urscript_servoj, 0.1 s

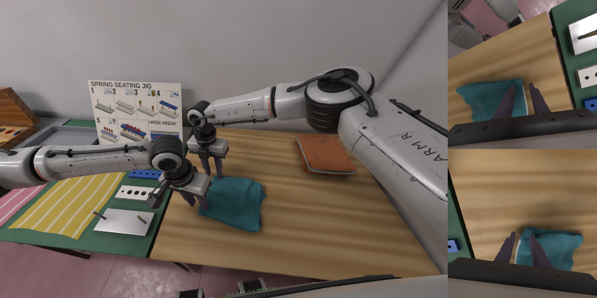R joints 96 0 -118 65 -69 75 84, 490 -12 795, -10 -9 -99, -42 -90 12, 37. L joints 80 29 -95 112 79 -76 59, 375 48 795, 0 -13 -99, 42 90 -12, 37. Torso joints 313. Base. Head -7 46. Camera 150 -10 1283, 69 -8 -72, -12 -99 0
servoj([1.6702, -0.0015, -2.0545, 1.1309, -1.2087, 1.3109, 1.4740]) # right
rq_move(181) # right
servoj([1.3946, 0.5134, -1.6617, 1.9588, 1.3794, -1.3346, 1.0258]) # left
rq_move(181) # left
set_torso([0.313])
set_base([0.000, 0.000, 0.0000])
set_head([-0.1205, 0.8001])

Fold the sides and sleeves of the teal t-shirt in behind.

servoj([1.6476, -0.0074, -2.0640, 1.1190, -1.2207, 1.2942, 1.4718]) # right
servoj([1.3737, 0.5103, -1.6735, 1.9475, 1.3556, -1.3198, 1.0218]) # left
set_base([0.000, 0.000, 0.0003])
